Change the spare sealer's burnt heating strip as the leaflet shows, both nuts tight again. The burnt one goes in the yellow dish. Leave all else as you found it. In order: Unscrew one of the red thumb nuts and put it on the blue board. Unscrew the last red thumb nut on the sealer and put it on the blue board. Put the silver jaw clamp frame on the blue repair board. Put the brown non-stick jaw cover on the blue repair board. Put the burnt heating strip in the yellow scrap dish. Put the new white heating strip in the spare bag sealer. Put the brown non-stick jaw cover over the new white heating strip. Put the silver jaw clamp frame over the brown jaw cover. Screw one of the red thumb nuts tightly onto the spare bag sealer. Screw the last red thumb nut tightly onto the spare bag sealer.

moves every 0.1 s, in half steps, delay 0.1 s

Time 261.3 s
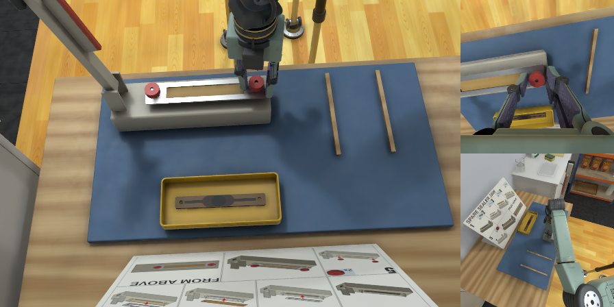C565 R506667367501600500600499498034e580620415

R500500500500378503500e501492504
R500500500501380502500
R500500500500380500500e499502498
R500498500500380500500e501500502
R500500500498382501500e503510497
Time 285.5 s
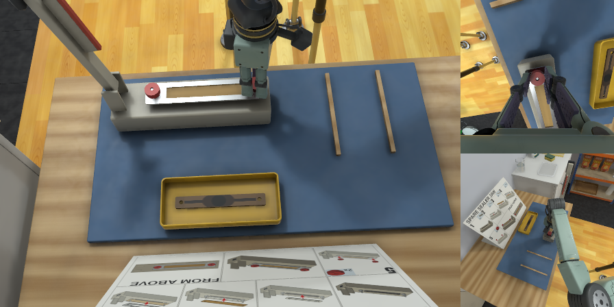C565 R505667367500600500472500404026e580615417

R502500499500610500500
R500500497500614500500e502538486
R500502497500610500500
R500502497500610500500e501514494
R499502498500610500500e500498500
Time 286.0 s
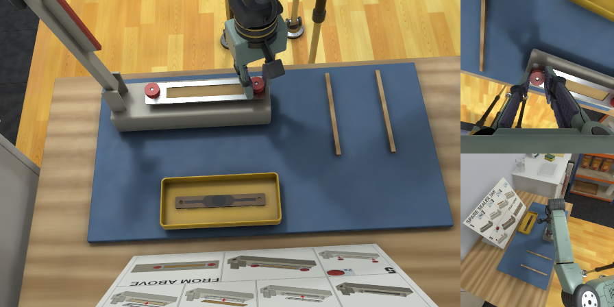C565 R506667367500600500403500474026e581624413

R499502498500612500500
R499502498500612500500e500502500
R499502498500612500500e501498502
R499502498500612500500
R499502498500610500500e501498502
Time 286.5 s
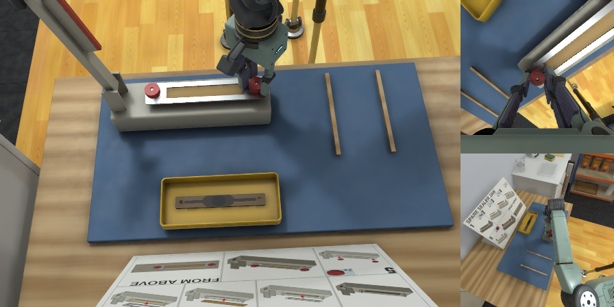C565 R506667367500600500428500569026e581625413

R499504498500612500500
R500504500500610500500e500502500
R500504500500610500500e501492504
R500504500500610500500
R500504500500610500500e499510496
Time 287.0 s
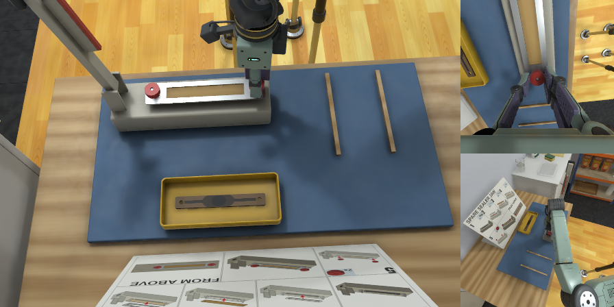C565 R506667367500600500522500598026e581624413

R500504500500610500500e500498500
R500504500500614500500
R500504500500614500500e501498502
R500504500502614499500e500492503
R500504500499612498500
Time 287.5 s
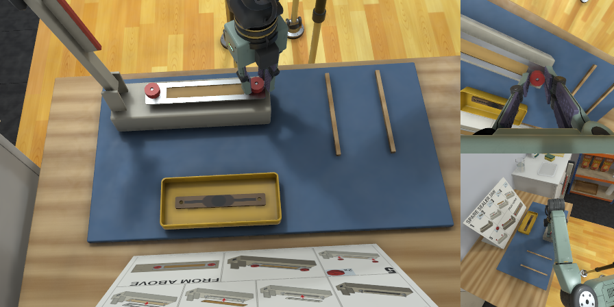C565 R506667367500600500594500533027e581625413

R502504499500612500500e499502498
R502504499502606499500e500492503
R502504499500568500500
hold
hold
